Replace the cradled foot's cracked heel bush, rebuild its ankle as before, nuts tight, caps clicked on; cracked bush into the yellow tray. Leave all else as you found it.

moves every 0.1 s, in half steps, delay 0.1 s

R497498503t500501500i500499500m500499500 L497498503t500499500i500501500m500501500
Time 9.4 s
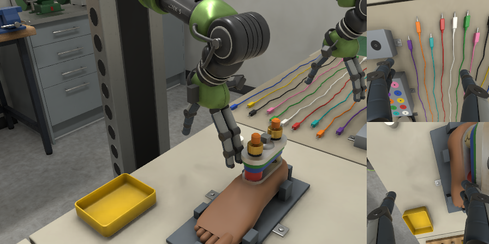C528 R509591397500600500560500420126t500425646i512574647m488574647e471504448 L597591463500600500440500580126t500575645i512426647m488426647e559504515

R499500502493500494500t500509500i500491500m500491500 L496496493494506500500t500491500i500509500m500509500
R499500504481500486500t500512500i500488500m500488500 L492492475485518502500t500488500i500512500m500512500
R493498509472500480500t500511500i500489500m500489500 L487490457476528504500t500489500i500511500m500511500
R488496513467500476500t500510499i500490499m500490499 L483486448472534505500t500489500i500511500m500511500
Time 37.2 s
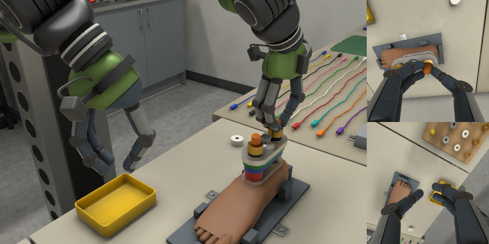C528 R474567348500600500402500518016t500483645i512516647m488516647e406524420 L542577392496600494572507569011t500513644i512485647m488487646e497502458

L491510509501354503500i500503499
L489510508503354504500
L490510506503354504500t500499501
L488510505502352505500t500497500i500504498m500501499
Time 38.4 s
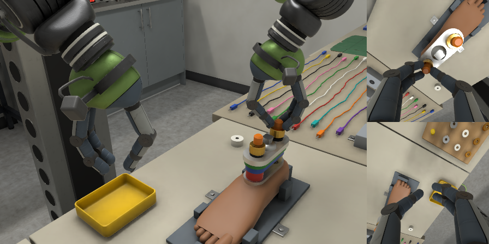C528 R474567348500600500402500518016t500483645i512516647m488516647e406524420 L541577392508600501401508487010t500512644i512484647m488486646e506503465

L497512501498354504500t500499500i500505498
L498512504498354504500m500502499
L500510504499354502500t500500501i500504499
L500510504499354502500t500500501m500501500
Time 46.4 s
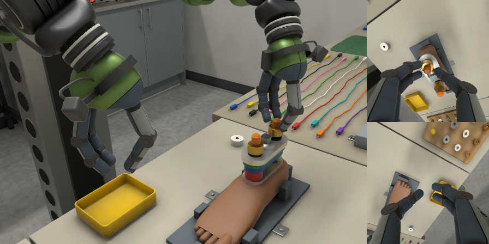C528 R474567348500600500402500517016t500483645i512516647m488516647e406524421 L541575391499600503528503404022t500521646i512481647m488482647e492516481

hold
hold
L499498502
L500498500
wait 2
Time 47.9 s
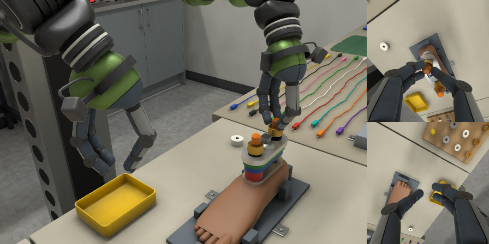C528 R474567348500600500402500518016t500483645i512516647m488516647e406524421 L541576391499600503528503404010t500514646i512486647m488487647e492516481

hold
hold
L499492502
L499482502t500499499
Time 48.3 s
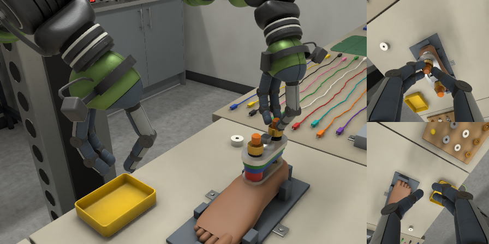C528 R474567348500600500402500518016t500483645i512516647m488516647e406524421 L541576391499600503528503404010t500514646i512487647m488487647e492516481

L499462502i500501499
L495446506500502500500i500502499
L470452523500512500500
L445472542500524500500t500499500
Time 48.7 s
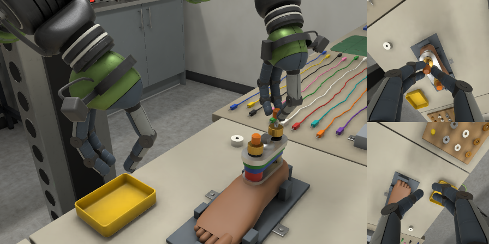C528 R474567348500600500402500518016t500483645i512516647m488516647e406524421 L540569392499600503526503404010t500514645i512487647m488487647e491517482

L423506558500536500500
L418532564500540500500
L421560563500544500500
L429578556500544500500
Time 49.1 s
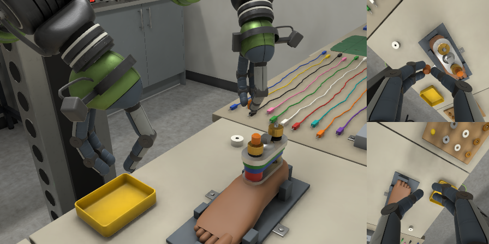C528 R474567348500600500402500518016t500483645i512516647m488516647e406524421 L527572401500600503505503400009t500514645i512487647m488487647e484522493

L440592548500544500500i500502500
L449602539500544500500
L459608531500544500500t500499500
L467612526500542500500
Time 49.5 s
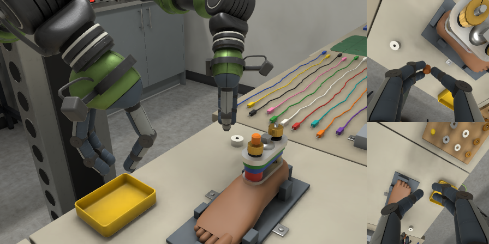C528 R474567348500600500402500518016t500483645i512516647m488516647e406524420 L518589408501600503478503402009t500514645i512487647m488487647e480523499

L477606519500540500500
L484598514499536502500i500502499
L491580509499530502500
L495566506500524500500
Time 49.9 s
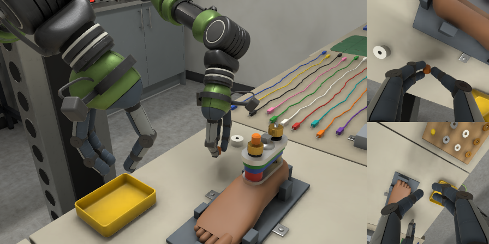C528 R474567348500600500402500518016t500483645i512516647m488516647e406524420 L514606411501600503458503409009t500514646i512488647m488487647e481523497

L496544503500516500500
L496528503
L499514502
L499508502t500503499i500497499m500496500
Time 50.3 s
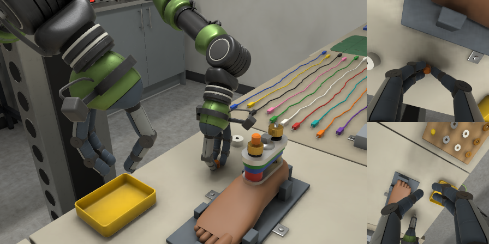C528 R474567348500600500402500518016t500483645i512516647m488516647e406524421 L514613411501600503452504413009t500514646i512488647m488487647e483522494

Lt500506499i500494499m500494500
Lt500507500i500494500
Lt500507500
Lt500505501
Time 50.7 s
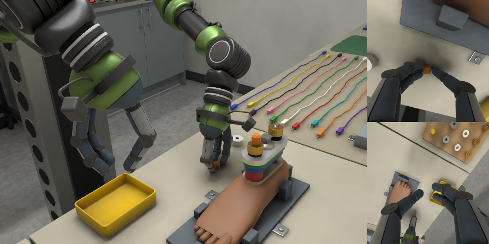C528 R474567348500600500402500518016t500483645i512516647m488516647e406524421 L514613411502600503452503413020t500519645i512482646m488482647e483522494

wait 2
L499492502t500502501
L499482502
L499464502t500500501
L499446502500502500500t500496500i500502500m500502500
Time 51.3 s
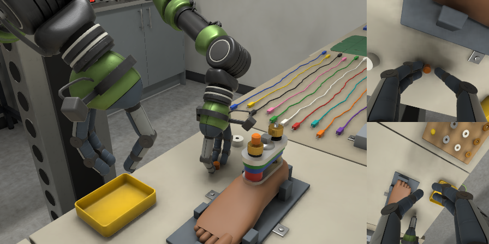C528 R474567348500600500402500518016t500483645i512516647m488516647e406524420 L514612411501600503452503413024t500522646i512482646m488482647e482522495

L502424501500512500500t500493498i500505499m500505499
L504408500500524500500t500497499i500502500m500502500
L510392494500536500500t500492497i500505498m500506498
L517386489500542500500t500501501i500499501m500499501
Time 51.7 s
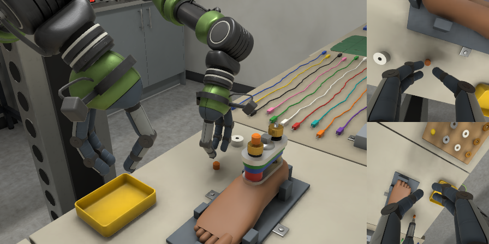C528 R474567348500600500402500518016t500483645i512516647m488516647e406524421 L515599411502600503445503417016t500517645i512484646m488484646e481523497

L529384479500544500500t500501501
L539388473500544500500m500497501
L552396464503546499500
L563408456503546499500
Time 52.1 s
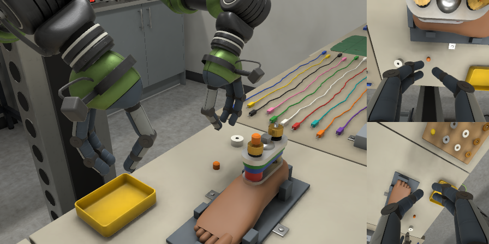C528 R474567348500600500402500518016t500483645i512516647m488516647e406524420 L520580407503600501425503434016t500517645i512484647m488484647e487520490

L574430448503544499500
L576452444500540500500
L572478447500534500500
L561496455500528500500
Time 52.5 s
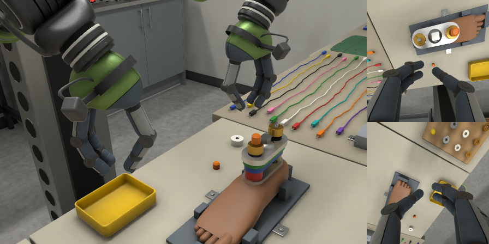C528 R474567348500600500402500518016t500483645i512516647m488516647e406524421 L532569398504600502411504454017t500517645i512484647m488483647e498512475

L545508469500522500500
L531510480500516500500
L515508492
hold
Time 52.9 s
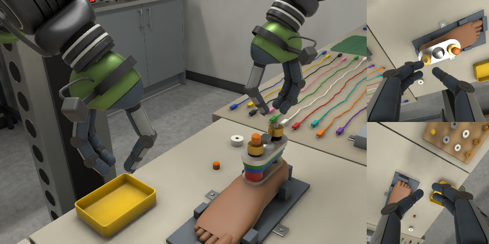C528 R474567348500600500402500518016t500483645i512516647m488516647e406524421 L540570392503600501406504466017t500517645i512484647m488483647e504506468

hold
L499498502
hold
hold
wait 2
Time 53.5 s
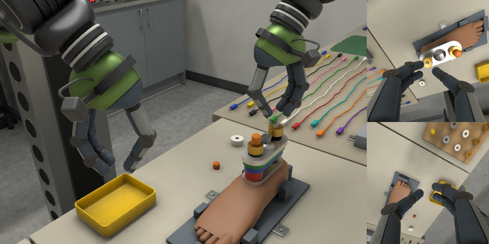C528 R474567348500600500402500518016t500483645i512516647m488516647e406524421 L540570392504600501406504467017t500517645i512484647m488483647e505505467

hold
L499514502
L502528501
L502532501
L501526503500508500500
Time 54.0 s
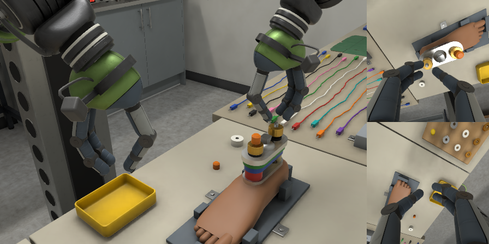C528 R474567348500600500402500518016t500483645i512516647m488516647e406524421 L540574391504600501406504467017t500517645i512484647m488483647e505505467

L498514504498546499500
L498506504498590499500
L500500504500624500500
L498498504500638500500
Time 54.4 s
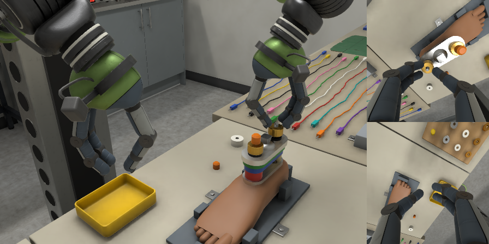C528 R474567348500600500402500518016t500483645i512516647m488516647e406524421 L541576392505600499400505507017t500517645i512484647m488483647e508499461

L497496505502640501500
L497496505500640500500
L497494505502640501500
L499496506500642500500
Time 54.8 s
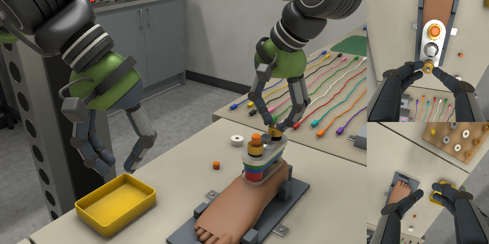C528 R474567348500600500402500518016t500483645i512516647m488516647e406524421 L541576392503600496437505577017t500517645i512484647m488483647e509489451

L499496506503642499500
L499496506501642498500
L500496504501642498500
L500498504501642498500i500501500
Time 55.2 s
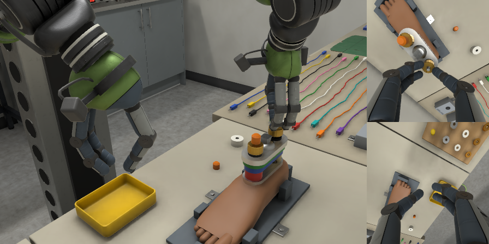C528 R474567348500600500402500518016t500483645i512516647m488516647e406524421 L541576392499600495514506599017t500517645i512484647m488483647e502494452

L500498504501640498500t500496499i500504499m500504499
L500498504501640498500t500498500i500502500m500502500
L500498504501640498500t500494498i500505498m500505498
L501498503501642498500t500501500i500499500m500500501
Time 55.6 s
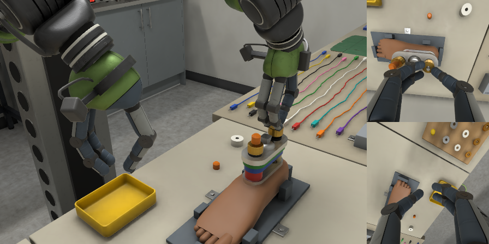C528 R474567348500600500402500518016t500483645i512516647m488516647e406524421 L541576392496600497582505557011t500514645i512486646m488486646e494505462

L501498503501642498500i500499500
L501498503501634498500m500499501
L501504503498594499500t500501501
L501512503498550499500
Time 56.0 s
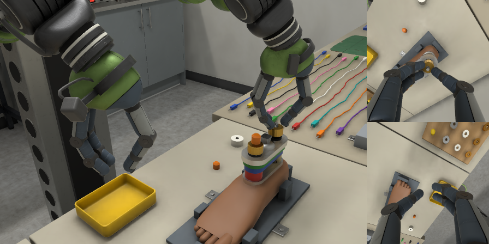C528 R474567348500600500402500518016t500483645i512516647m488516647e406524421 L541576392495600501599505485013t500516645i512486646m488486647e490513472

L501516503
L501514503500504500500
hold
hold
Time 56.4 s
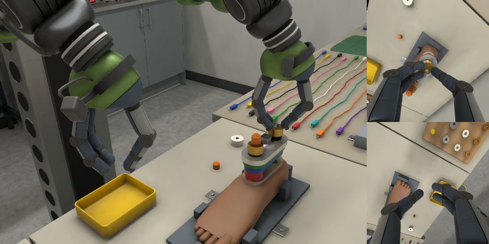C528 R474567348500600500402500518016t500483645i512516647m488516647e406524421 L541577391496600501597504477013t500515645i512484646m488485647e490513473

hold
L497510505501454503500t500502501i500502500
L497510505501410503500
L497510505499374502500
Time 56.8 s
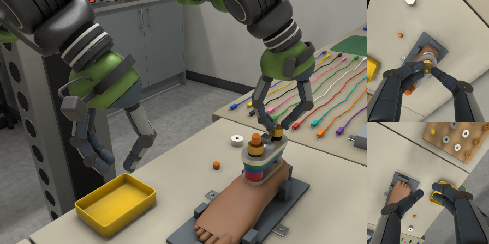C528 R474567348500600500402500518016t500483645i512516647m488516647e406524420 L541577392495600500600505497013t500515645i512485646m488485647e491512471

L497510505500362500500
L497510505500360500500m500501499
L495510504502360501500
L495510504502360501500
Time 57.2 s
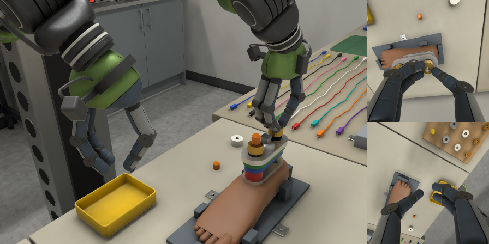C528 R474567348500600500402500517016t500483645i512516647m488516647e406524420 L541577392496600495573506568013t500516645i512486646m488486646e496504460

L495510504504358502500t500501502i500501501
L495510506504358502500t500500501
L495512506501360503500t500495498i500503499m500502499
L492512507501360503500t500491497i500505498m500506499
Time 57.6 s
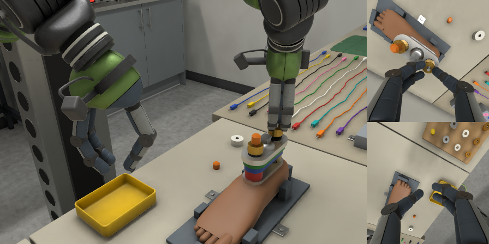C528 R474567348500600500402500517016t500483645i512516647m488516647e406524420 L541577392501600494501506600013t500517645i512487647m488487646e504491450

L492512507501360503500i500505498m500505499
L491510504501360503500t500489496i500508497m500506498
L492510503501360503500t500489496i500509496m500507497
L492510503499360502500t500490497i500508497m500506498
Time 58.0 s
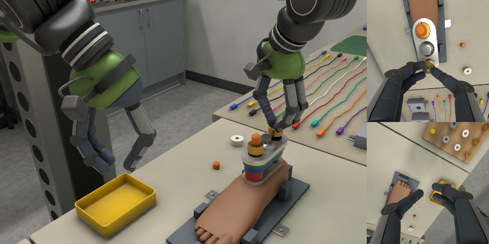C528 R474567348500600500402500517016t500483645i512516647m488516647e406524420 L541577392505600496429506570009t500514644i512487646m488489646e510488450

L493510501499360502500
L491510500499360502500
L492510498499360502500
L494510499499360502500t500492498
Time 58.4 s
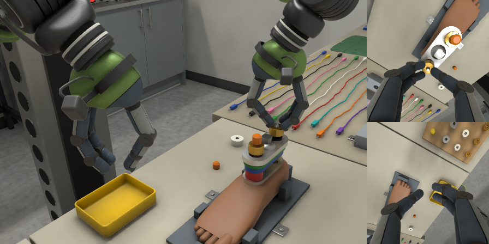C528 R474567348500600500402500518016t500483645i512516647m488516647e406524420 L541577392506600500400506498009t500513643i512486646m488488646e508499461

L494510499499360502500t500493498i500508497m500506498
L496510500499360502500t500494498i500508497m500506498
L496512500499360502500t500496499i500507498m500505498
L497510501499360502500i500506498m500504498
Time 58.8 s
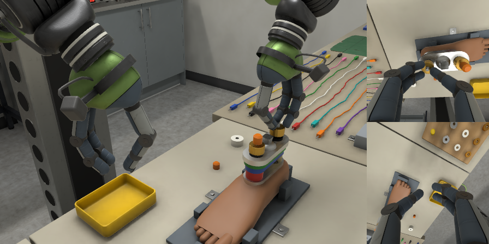C528 R474567348500600500402500518016t500483645i512516647m488516647e406524420 L541577391504600504432506427009t500513644i512486647m488487646e501509472

L497510501497360501500t500497499
L499510502497360501500m500504499
L499510502497366501500t500496499
L499510502497404501500i500507498m500505499
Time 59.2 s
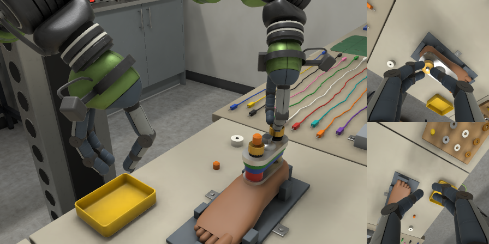C528 R474567348500600500402500518016t500483645i512516647m488516647e406524420 L541577391500600506505506400009t500513644i512486646m488487646e494515478

Lt500495499
hold
L498510504500494500500t500496499
L498510504t500497499i500506498m500504499
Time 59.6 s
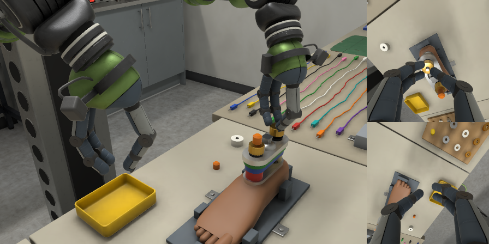C528 R474567348500600500402500518016t500483645i512516647m488516647e406524420 L541577391499600504527504404009t500513644i512486646m488487646e492516479

Lt500498499i500505498m500503499
Lt500499500i500504499m500502499
L497506505t500501500i500503499m500501499
L497498505t500505501i500497500m500496500
L497494505t500511501i500492500m500490501
L498492504t500512501i500490500m500489501
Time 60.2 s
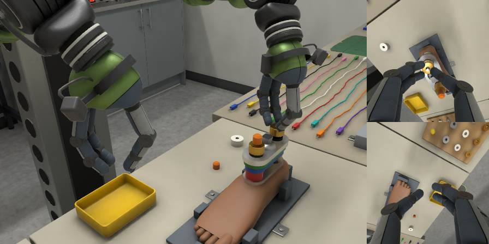C528 R474567348500600500402500518016t500483645i512516647m488516647e406524420 L541577391499600504528504404012t500514644i512485646m488486646e492516480

L498498504t500510501m500491501
L496508503t500504500m500496500
L496514503m500498500
L498516504
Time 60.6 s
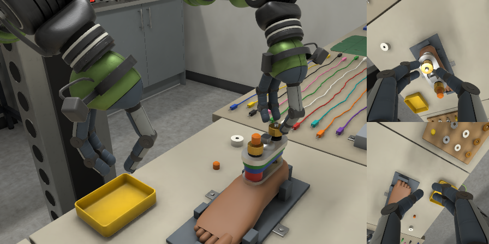C528 R474567348500600500402500518016t500483645i512516647m488516647e406524421 L541577391499600504528505404032t500525645i512476646m488476647e492516480

L499512502
Lt500500501
L499504502
hold
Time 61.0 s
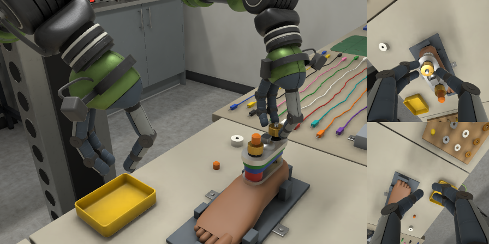C528 R474567348500600500402500518016t500483645i512516647m488516647e406524421 L541579391499600505528505404033t500525645i512476646m488475647e492516480

Lt500496500i500503501m500504500
Lt500494500i500509501m500505500
Lt500494500i500504500m500505500
Lt500494500i500506500m500505500
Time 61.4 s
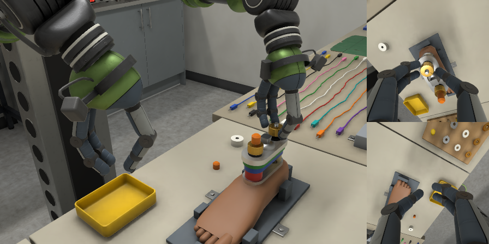C528 R474567348500600500402500518016t500483645i512516647m488516647e406524421 L541579391499600505528505404025t500521646i512480647m488479647e492516480

Lt500499500i500501500m500505500
Lt500498499i500502499m500501500
Lt500495498i500505498m500502499
Lt500492497i500506498m500503498
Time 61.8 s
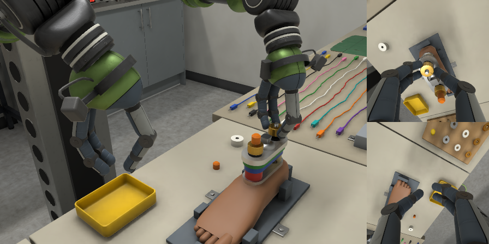C528 R474567348500600500402500518016t500483645i512516647m488516647e406524421 L541579391499600505528505404021t500520646i512481647m488482647e492516480

Lt500493498
Li500506498m500504499
hold
hold
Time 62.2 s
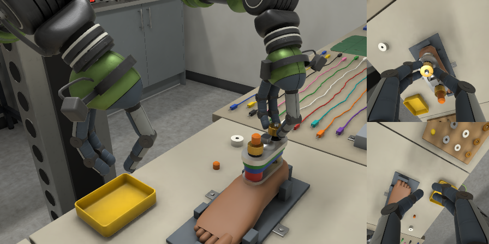C528 R474567348500600500402500518016t500483645i512516647m488516647e406524421 L541579391499600505528505404020t500518645i512481647m488482646e492516480

L499492502t500493498i500507498
L499482502
L499466502m500505499
L495454509m500505498
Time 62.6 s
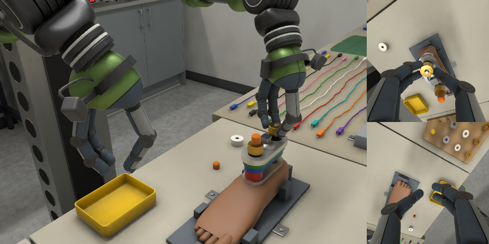C528 R474567348500600500402500518016t500483645i512516647m488516647e406524421 L541578391499600504528505404020t500518645i512481647m488482646e492516480

L480456535
L461470568t500492497i500508498m500506498
L445502595502500501500
L437534605
